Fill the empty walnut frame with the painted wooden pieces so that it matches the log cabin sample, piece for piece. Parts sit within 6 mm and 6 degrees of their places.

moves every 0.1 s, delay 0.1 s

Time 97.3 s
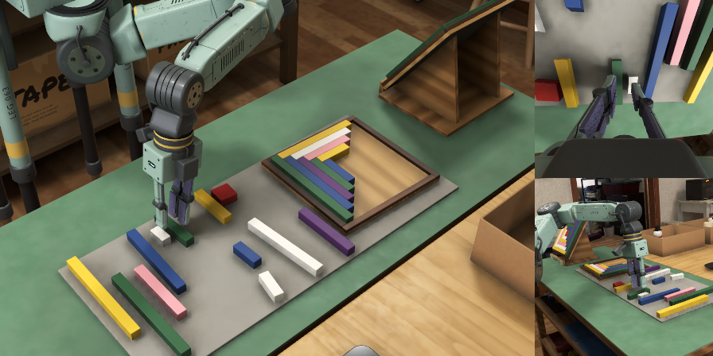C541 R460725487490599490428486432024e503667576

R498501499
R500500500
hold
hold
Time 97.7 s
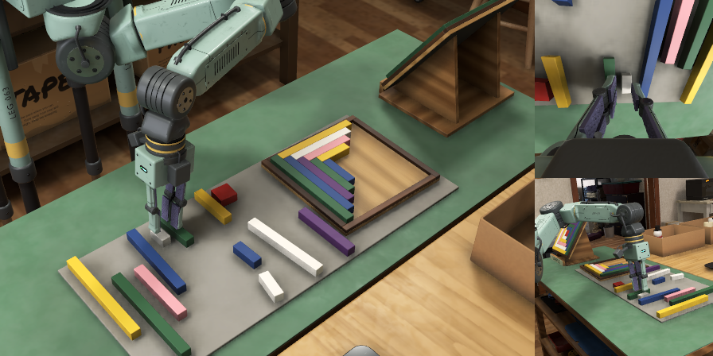C541 R458726486490599490428486432024e503667574

R500503500
R500507500
R500508500
R500506500
hold
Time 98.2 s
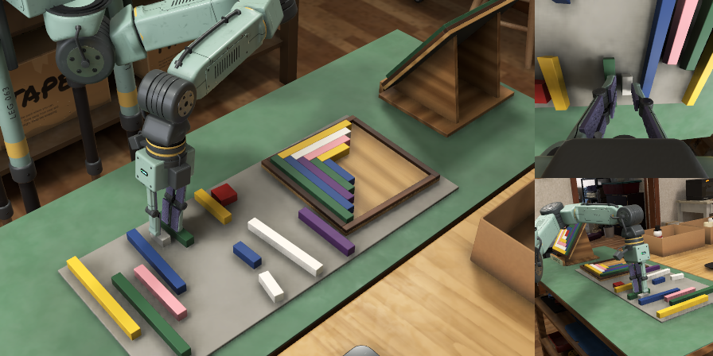C541 R458728486490599490428486432024e503668574

hold
R501502502
R503502503
R504502504
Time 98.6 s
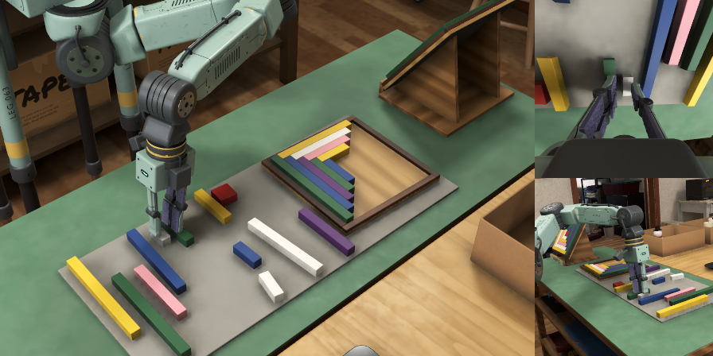C541 R458728487490599490428486432024e503668574

R504502504
hold
R501501501
R501498501
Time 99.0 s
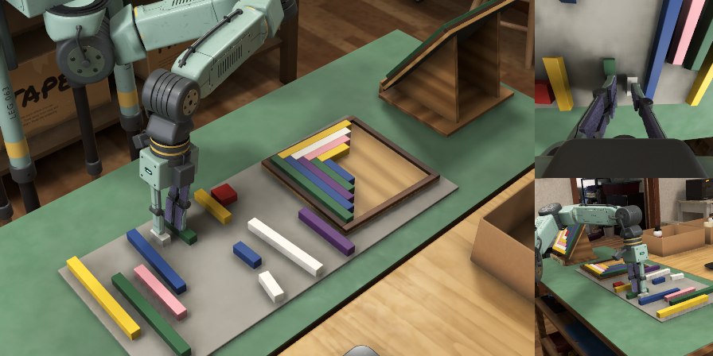C541 R460728488490599490428486432024e503669576

R500495500501499499500
R494494498504500496500
R488495496507501493500
R487497495507501493500
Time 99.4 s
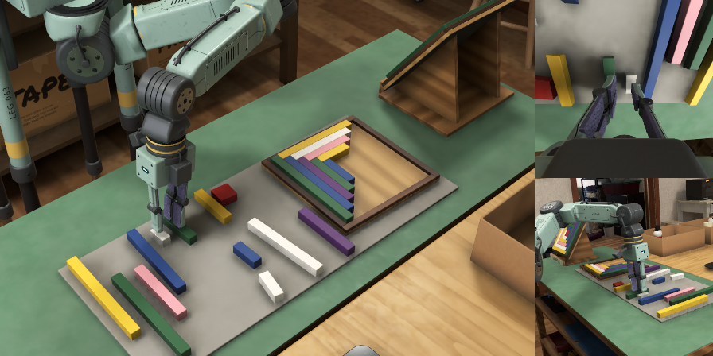C541 R457726487495600495428493431024e502664570

R492498497505501495500e497493477
R497499499e499501488
R499500500501500499500e500502495
hold
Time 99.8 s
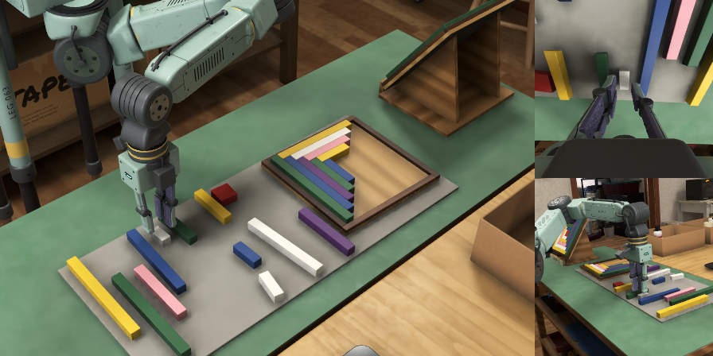C541 R455725486500600500427499432024e501663564

hold
hold
R500505500
R499509500500501500500
R499511500
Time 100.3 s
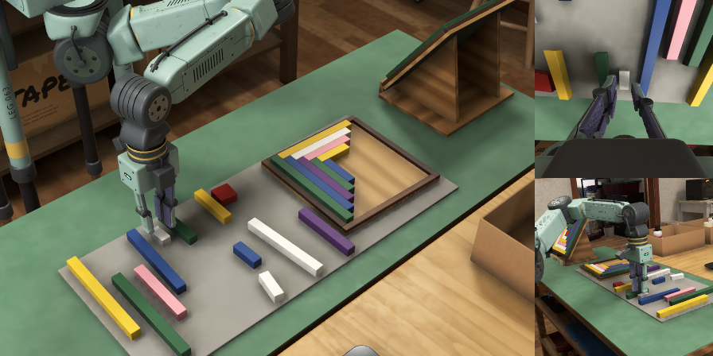C541 R455726486500600500427500431024e501663564

R500509500
R500506500
hold
R500500500
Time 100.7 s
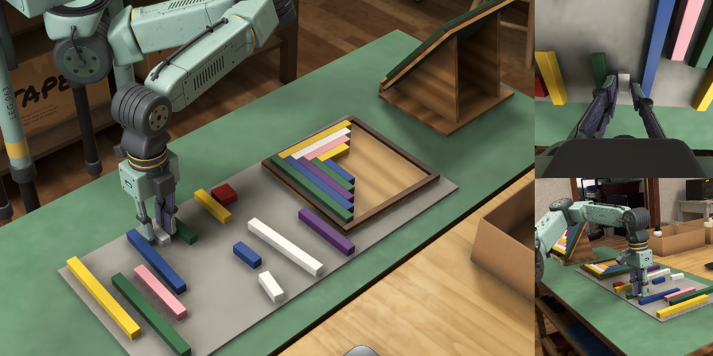C541 R455730486500600500427500432024e502665564

R501499500500500500489
hold
R500500500
hold
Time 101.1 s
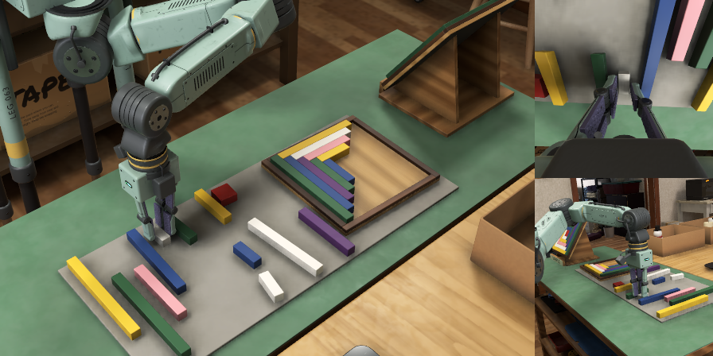C541 R455730486500600500427500432018e502665564

hold
R500500500500500500494
R500498500
R500489500
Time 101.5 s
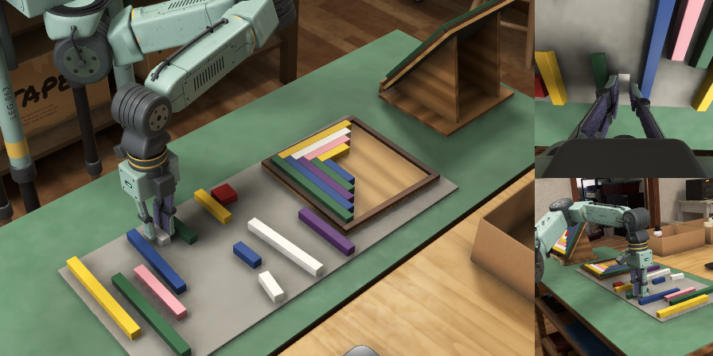C541 R455730486500600500427500432017e502665564

R501479501
R506477503500503500500
R513482507500507501500e500497516
R523488512499513502500
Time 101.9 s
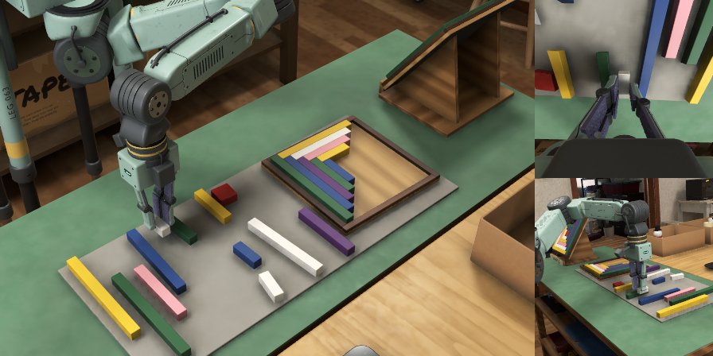C541 R456723487500600500426500433017e501663565

R532492517498517502500
R536496520498520503500
R537499520499520503500e502520533
R536500519499520502500
